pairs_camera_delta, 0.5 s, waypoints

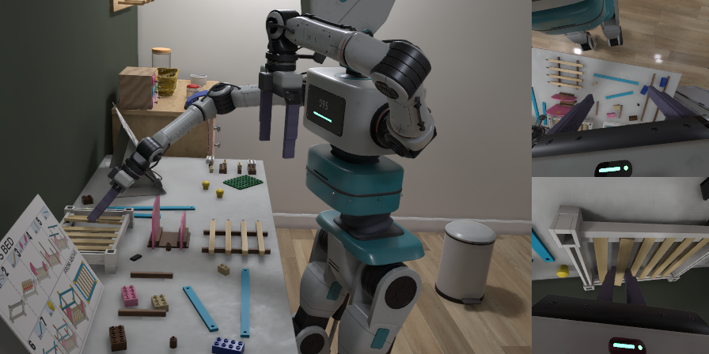R -511 118 1713, -64 77 2, 9 9 -99, 21. L 23 -75 1293, -6 94 33, 37 33 -87, 128. Base. Camera 772, 6 -94 -33

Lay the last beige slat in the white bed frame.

R: position x=-1 y=+3 z=+2 rotation rx=+0.6 ry=+0.7 rz=-2.7 grip=-21 | base forward=+0 left=+0 turn_left=+0.0
